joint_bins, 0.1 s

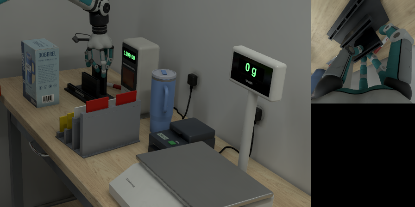R joints -25 68 48 -2 61 26, 731 305 115, 6 0 -100, 100 0 6, 12, tips 0 -13 149, 67 -22 147, 8 12 150, -7 13 150, -67 -22 147. Torso joints 846. Camera -186 -1474 791, 52 77 -38, 84 -53 6

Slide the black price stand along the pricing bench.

129 128 128 128 128 131 1 128 128 128 128 128 128 128 128 128 128 128 128 128 128 128 128
